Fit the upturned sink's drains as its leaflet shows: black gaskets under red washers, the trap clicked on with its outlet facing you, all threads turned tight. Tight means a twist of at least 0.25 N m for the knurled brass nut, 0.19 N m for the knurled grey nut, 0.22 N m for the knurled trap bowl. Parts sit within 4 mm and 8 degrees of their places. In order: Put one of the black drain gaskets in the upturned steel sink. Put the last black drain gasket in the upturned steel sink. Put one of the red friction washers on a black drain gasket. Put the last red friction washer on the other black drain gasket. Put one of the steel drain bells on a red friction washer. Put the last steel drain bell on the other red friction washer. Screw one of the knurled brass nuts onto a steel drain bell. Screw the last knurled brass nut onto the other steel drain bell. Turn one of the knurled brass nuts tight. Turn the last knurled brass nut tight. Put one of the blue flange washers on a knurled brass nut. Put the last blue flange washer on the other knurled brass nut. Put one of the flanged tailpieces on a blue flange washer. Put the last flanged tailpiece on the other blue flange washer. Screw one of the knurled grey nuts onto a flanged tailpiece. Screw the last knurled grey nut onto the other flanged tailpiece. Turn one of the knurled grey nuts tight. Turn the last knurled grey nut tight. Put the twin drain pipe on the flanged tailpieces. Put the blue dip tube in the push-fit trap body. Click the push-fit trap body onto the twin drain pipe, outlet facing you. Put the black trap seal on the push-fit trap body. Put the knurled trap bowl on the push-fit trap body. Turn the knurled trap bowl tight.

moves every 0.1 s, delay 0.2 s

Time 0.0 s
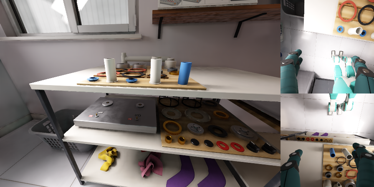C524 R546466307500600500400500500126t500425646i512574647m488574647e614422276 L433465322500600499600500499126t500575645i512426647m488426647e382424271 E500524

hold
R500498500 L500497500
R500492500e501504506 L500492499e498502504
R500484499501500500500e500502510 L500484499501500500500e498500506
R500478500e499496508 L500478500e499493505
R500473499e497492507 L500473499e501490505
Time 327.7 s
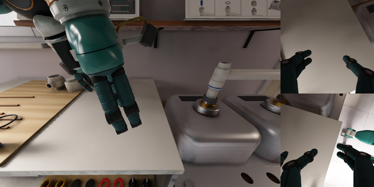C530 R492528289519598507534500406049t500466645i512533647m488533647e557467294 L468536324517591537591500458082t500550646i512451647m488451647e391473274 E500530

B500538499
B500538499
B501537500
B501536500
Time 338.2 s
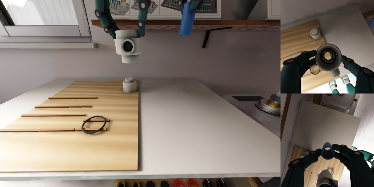C530 R535476339519598508536500407024t500479645i512520646m488521646e579432285 L492493326516591538592500461059t500542645i512466646m488466647e411452286 E500530

hold
hold
hold
hold
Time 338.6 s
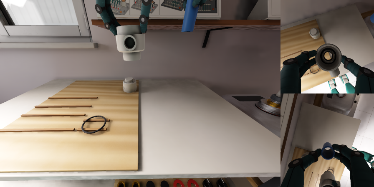C530 R536474341519598508536500407024t500479645i512520646m488521646e578430284 L493491325516591538592500461059t500542645i512466646m488466647e412450287 E500530

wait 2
B500499500
B500497500
R500500500 B500495500
B500493500
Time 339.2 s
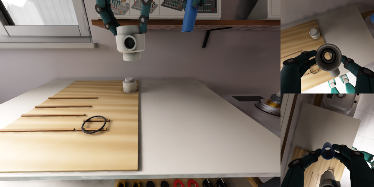C530 R536474341519598508536501407024t500479645i512520646m488521646e578430285 L493491325516591537592500461059t500542645i512466646m488466647e412450287 E500530

B500490500
B500488500
B500486500
B500485500
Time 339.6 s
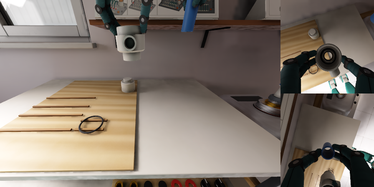C530 R536474341519598508536500407024t500479645i512520646m488521646e579430285 L493491325516591537592500461059t500542645i512466646m488466647e413450287 E500530

Rt500515495i500487495 B500483500
B500481500
B500479500
B501477500
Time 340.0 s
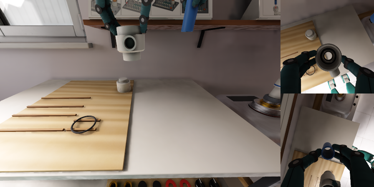C530 R536474341519598508536500407024t500479645i512520646m488521646e579430285 L493491325516591537592500461059t500542645i512466646m488466647e413450287 E500530

B501475500
B500474500
B500472500
B500470500
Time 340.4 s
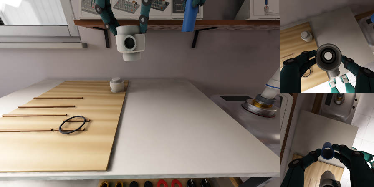C530 R536474341519598508536500407024t500479645i512519646m488521646e579430284 L493491325516591537592500461059t500542645i512466646m488466647e413450287 E500530

B500469500
B500468500
B500467500
B500466500
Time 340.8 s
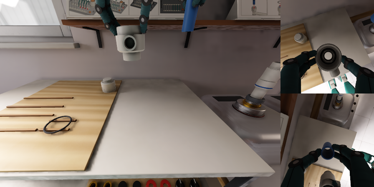C530 R536474341519598508536501407024t500479645i512519646m488521646e580430285 L493491325516591537592500461059t500542645i512466646m488466647e413450287 E500530

B501465500
B501463500
B500462499
B500462499
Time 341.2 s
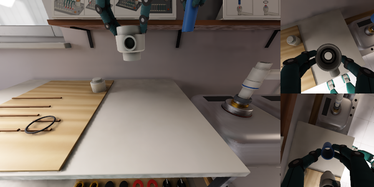C530 R536474341519598508536501407024t500479645i512519646m488521646e580430285 L493491325516591538592500461059t500542645i512466646m488466647e414450287 E500530

B500462500
B500461500
B500460500
B501460500
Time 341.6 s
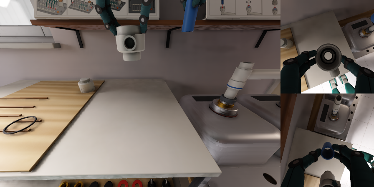C530 R536474341519598508536501407024t500479645i512519646m488521646e578430285 L493491325516591537592500461059t500542645i512466646m488466647e412450287 E500530

B501460500
B500460500
B500460500
B500460500
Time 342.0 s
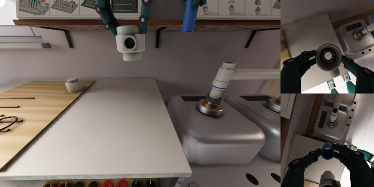C530 R536474341519598508536501407024t500479645i512519646m488521646e580430284 L493491325516591537592500461059t500542645i512466646m488466647e414450287 E500530

B500460500
B501460500
B501461500
B500461500
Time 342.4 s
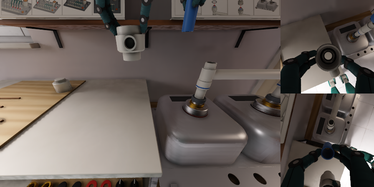C530 R536474341519598508536501407024t500479645i512519646m488521646e578430285 L493491325516591537592500461059t500542645i512466646m488466647e412450287 E500530

B500462500
B500463500
B500464500
B500465500
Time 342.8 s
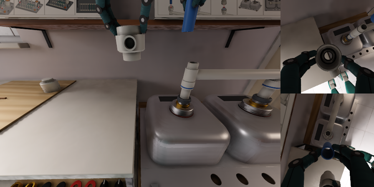C530 R536474341519598508536501407024t500479645i512519646m488521646e580430285 L493491325516591537592500461059t500542645i512466646m488466647e414450287 E500530

B501466500
B501467500
B500469500
B500470500
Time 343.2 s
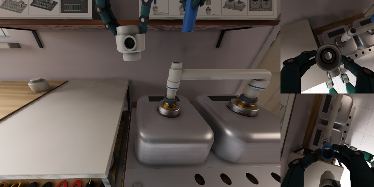C530 R536474341519598508536501407024t500479645i512519646m488521646e578430285 L493491325516591537592500461059t500542645i512466646m488466647e412450287 E500530

B500471500
B500473500
B500475499
B500476499
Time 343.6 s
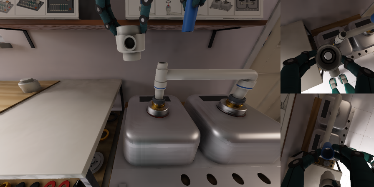C530 R536474341519598508536501407024t500479645i512519646m488521646e579430285 L493491325516591537592500461059t500542645i512466646m488466647e413450287 E500530

B500478500
B500480501
B500481500
B501483500
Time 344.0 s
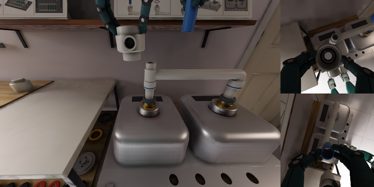C530 R536474341519598508536501407024t500479645i512519646m488521646e578430285 L493491325516591537592500461059t500542645i512466646m488466647e412450287 E500530

B501485500
B500488500
B500490500
B500492500
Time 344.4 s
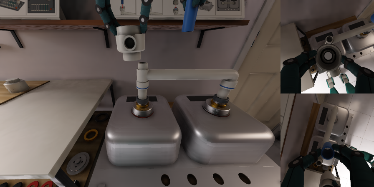C530 R536474341519598508536501407024t500479645i512519646m488521646e578430285 L493491325516591537592500461059t500542645i512466646m488466647e411450287 E500530

B500493500
B500495500
hold
hold
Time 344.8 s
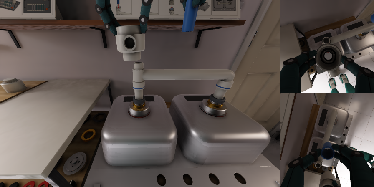C530 R536474341519598508536501407024t500479645i512519646m488521646e578430285 L493491325516591537592500461059t500542645i512466646m488466647e412450287 E500530

hold
hold
hold
L501500502
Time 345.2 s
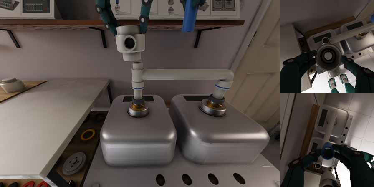C530 R536474341519598508536501407024t500479645i512519646m488521646e578430285 L493491325516591537592500461059t500542645i512466646m488466647e412450287 E500530

L503500512500500501500t500471493i500520495m500524494
L506501523500500502500t500459487i500530492m500533490
L508502531499500502500t500459486i500530491m500534489
L509502533499500502500t500459486i500531491m500535489
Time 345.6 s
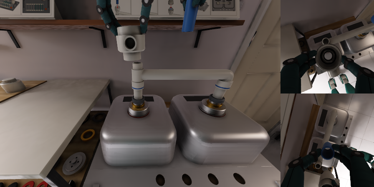C530 R536474341519598508536501407024t500479645i512519646m488521646e578430285 L494492327516591537592500461059t500542645i512466646m488466647e413450287 E500530

L507504527500500502500
L504508518501500502500i500532490m500536488
L502511509
L501512503
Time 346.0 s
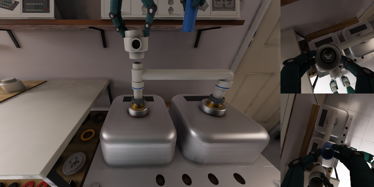C530 R536474341519598508536501407024t500479645i512519646m488521646e578430285 L497493341512592536592503461058t500541645i512465647m488466647e423452291 E500530

L500510500
L500508499
L500508500
L499510500
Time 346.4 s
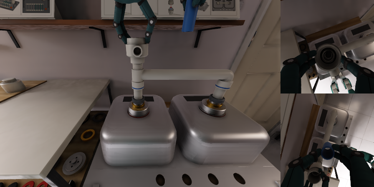C530 R536474341519598508536501407024t500479645i512519646m488521646e578430285 L498498342512592537592504461058t500541645i512465646m488466647e423454291 E500530

L500511500
L500510500
L500509500
L500508499
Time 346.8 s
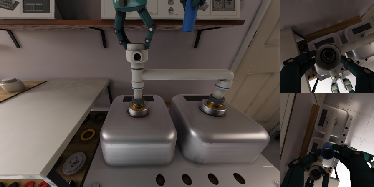C530 R536474341519598508536501407024t500479645i512519646m488521646e578430285 L498502342512592537592504461058t500541645i512465646m488466647e422456291 E500530

L500511499
L500513500
L499515500
L499517499m500535489
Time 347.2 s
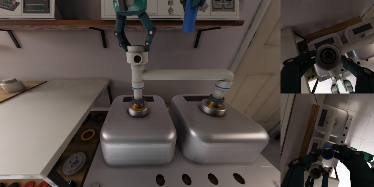C530 R536474341519598508536501407024t500479645i512519646m488521646e578430285 L498503343512592538592504461058t500540645i512465647m488466647e422457291 E500530

hold
L499517500
hold
hold
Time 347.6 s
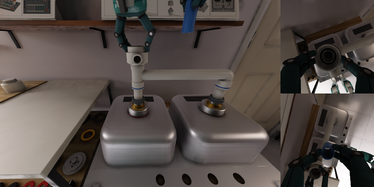C530 R536475341519598508536500407024t500479645i512519646m488521646e578430285 L498504343512591539592505461058t500540644i512465647m488465646e422457291 E500530

L499508499
L499501499
L499498500
L499496500
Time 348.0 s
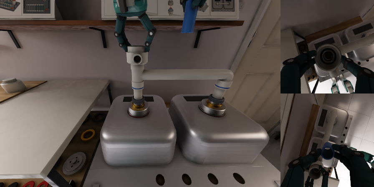C530 R536475341519598508536500407024t500479645i512519646m488521646e578430285 L498503343511592538592505461058t500540644i512465647m488465647e423456292 E500530

hold
L500496500500500499500
L500497500
hold
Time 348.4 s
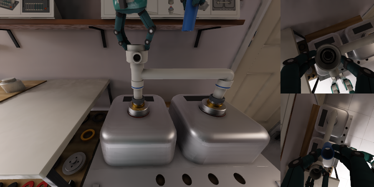C530 R536474341519598508536501407024t500479645i512519646m488521646e578429285 L498502342511592537592504461058t500540644i512465647m488465647e423456291 E500530

hold
hold
L502502500
L503504501
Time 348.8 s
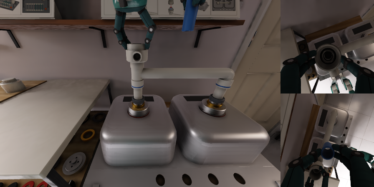C530 R536474341519598508536501407024t500479645i512519646m488521646e578430285 L498502342512592537592504461058t500540644i512465647m488465647e423456291 E500530

L502504501
L501503500
hold
hold
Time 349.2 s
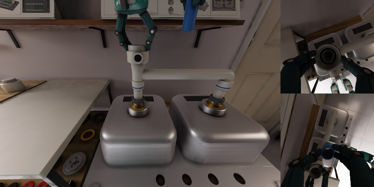C530 R536474341519598508536501407024t500479645i512519646m488521646e578430284 L498503343511592537592504461058t500540644i512465647m488465647e424456291 E500530

hold
L500501500t500479496i500517497m500519496
Lt500501500i500501500m500501500
Lt500502500i500499500m500499500
Lt500502500i500498500m500497500
Lt500502500i500497500m500496500
Lt500507500i500490500m500489500
Lt500510501i500487500m500487500
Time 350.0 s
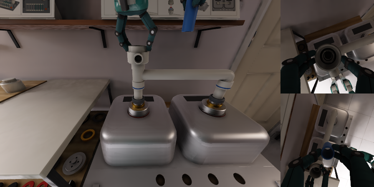C530 R536474341519598508536501407024t500479645i512519646m488521646e578430285 L498503343512592537592504461063t500543645i512462647m488463647e423456291 E500530

Lt500506501i500490500m500490500
hold
Lt500499500
hold
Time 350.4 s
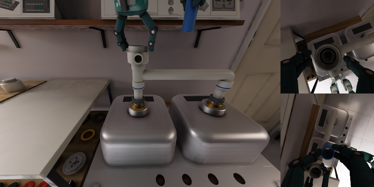C530 R536474341519598508536501407024t500479645i512519646m488521646e578430285 L498503343512592537592503461083t500551645i512450647m488451647e423457291 E500530

hold
L499494500
L499484500
L491480500498500500500
L476484500495500501500
R493501500 L462490500493500502500
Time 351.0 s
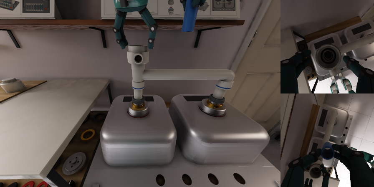C530 R536474341519598508536501407024t500479645i512519646m488521646e578430285 L498500343512592537592503461083t500550645i512450647m488450647e423455291 E500530

R480502501 L454494500491500503500
R466502502499500500500 L451496500490500503500
R455503502t500516494i500488496m500489497 L450497500490500503500
R448504502499500500500 L450497500490500503500
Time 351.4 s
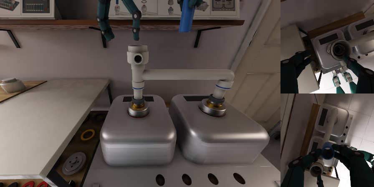C530 R531475341519598508536500407024t500479645i512519646m488521646e571430286 L481495342509596526592502460083t500550645i512450647m488450647e412452287 E500530

R447505502 L450497500490500503500
R448505502499500500500 L452497499491500503500
R450504502 L454497499491499503500
R457503502 L461498500492500503500
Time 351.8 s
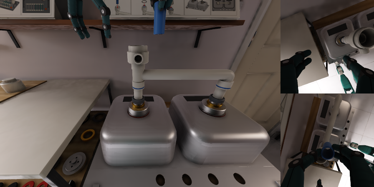C530 R511476342519598506535499407024t500479645i512519646m488521646e554432288 L462494342505599513592500460083t500550645i512450647m488450647e406451284 E500530

R469502502500500500500 L472499500494500503500
R479501501 L482499500496500502500
R490501500 L491498500
L497499500
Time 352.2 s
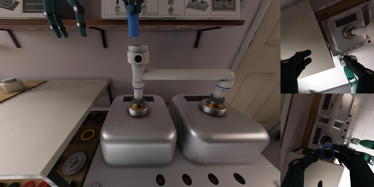C530 R493478342519598505536497407024t500479645i512519646m488521646e528437283 L445493342502600501592499461083t500550645i512450647m488450647e402450282 E500530

L500500500
hold
hold
hold
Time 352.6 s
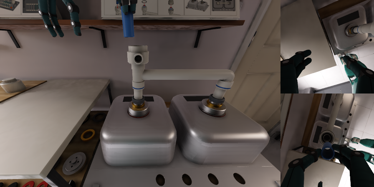C530 R490478342519598505536498407024t500479645i512519646m488521646e521439280 L442492342501600500592499460083t500550645i512450647m488450647e401450281 E500530

hold
R511501505500500502500
R521504508500500503500
R521510507
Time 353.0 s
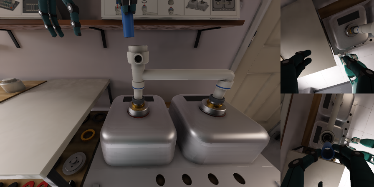C530 R490478342519598505536498407024t500479645i512519646m488521646e525438282 L442492342501600500592499461083t500550645i512450647m488450647e401450281 E500530

R512517504499500502500
R504521501
R500521500500500500500
R500519500
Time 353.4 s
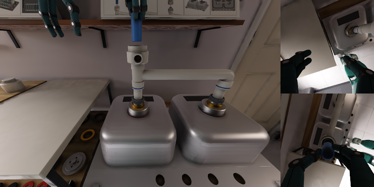C530 R497482345516599504536498407024t500479645i512519646m488521646e536438287 L442492342501600500592499461083t500550645i512450647m488450647e401450281 E500530

R500515500
R500511500
R500507500
R500507500
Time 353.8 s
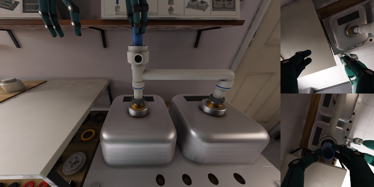C530 R497490345516599504536498407024t500479645i512519646m488521646e539442289 L442492342501600500592499461083t500550645i512450647m488450647e401450281 E500530

R500508500
R500509500
R500509500
R500506500
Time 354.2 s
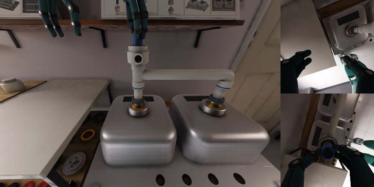C530 R497494345516599504536498407024t500479645i512519646m488521646e541444289 L442492342501600500592499461083t500550645i512450647m488450647e401450281 E500530

hold
hold
Rt500512496i500491497m500491498 L504511494500506500500t500504500i500497500m500497500
Rt500504499i500497499m500497499 L509523488500512500500
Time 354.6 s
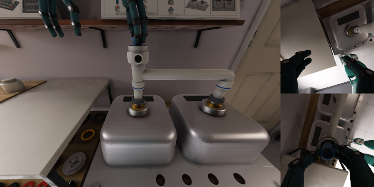C530 R497496345516599504536498407024t500479645i512519646m488521646e541444290 L442492342501600500592499461083t500550645i512450647m488450647e401450281 E500530

Rt500499500i500501500m500501500 L512534483500518500500t500503500
R500498500t500498500i500502500m500502500 L514540479500522500500
R500489499t500497500i500503500m500503500 L515543477500524501500
R500480497500499500500t500496500i500504500m500504500 L516543477500524501500
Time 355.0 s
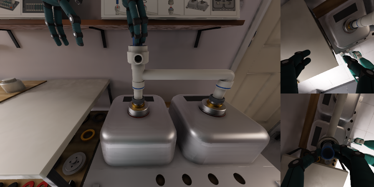C530 R497496345516599504536498407027t500478645i512521646m488522647e541444290 L446501337501600500584499446088t500554645i512448647m488448647e398454280 E500530

R502483487502494499500t500488500i500512500m500512500 L515538479500521500500
R504492476503490499500t500481500i500520500m500519500 L513533482500518499500
R506496470504487499500t500476500i500526500m500525500 L512531484500517500500
R509501466505483498500t500479500i500522500m500521500 L512534483500519500500
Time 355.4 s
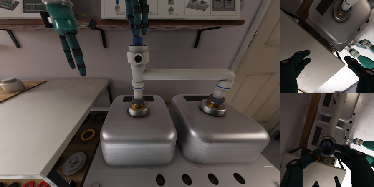C530 R498490341517598508541500409043t500469646i512529646m488530647e548439289 L453521326500600500558500419089t500554645i512448647m488448647e395465279 E500530

R512505461505481497500 L513536481500520500500
R519513462506479497500 L514538479500521500500e502515500
R527521467506476497500 L515540478501522500500
R533529474506476497500 L513535482501519500500
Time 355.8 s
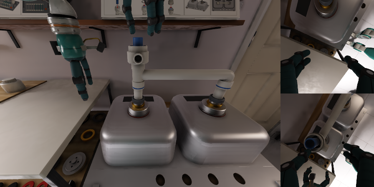C530 R502491328517597518560505420088t500447646i512552647m488552647e561435289 L458534319500600500536500407089t500554645i512448647m488448647e395470279 E500530

R536533480506477497500 L510526486500514500500
R533536484507475497500 L505514493500508500500
R527539486507473496500e537514491 L502505497
R514542491508472496500e524518496
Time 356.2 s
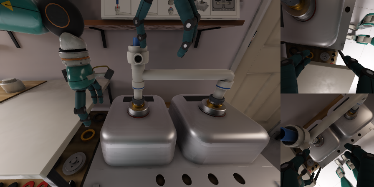C530 R517504316510593536586509451091t500445646i512554647m488554647e587438285 L463550311500600501507501400089t500554645i512448647m488448647e397478279 E500530

R499544497508471496500e511523502
R484543502508472496500
R473537508508474497500 L499499501500500500500
R468535511507476497500
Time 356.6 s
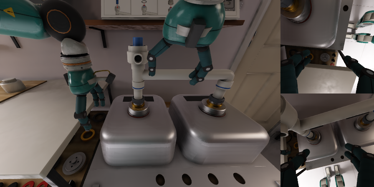C530 R521520314499588547599508487092t500445646i512554647m488554647e593445285 L464550310500600501506501400089t500554645i512448647m488448647e397478279 E500530

R467533512507478498500
R471527510506483498500e481518508
R479519507504488499500e485512506
R488510504502493500500
